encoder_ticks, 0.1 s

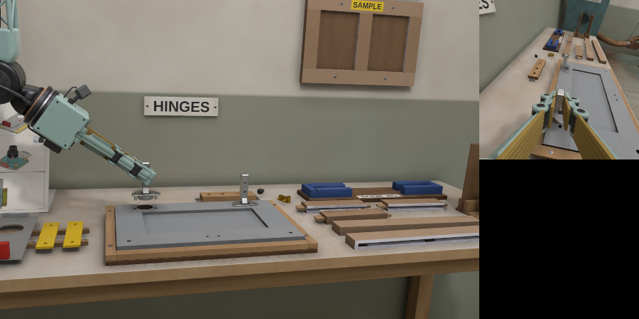R joints 20 55 121 70 -53 -6, 635 -492 105, 3 -82 -58, -100 -6 3, 14. Torso joints 242. Camera -433 -416 377, 94 -26 -21, -26 -97 5
2276,2673,3429,2848,1441,1978,14,242

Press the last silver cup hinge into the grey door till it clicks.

2269,2690,3409,2880,1436,1995,0,243
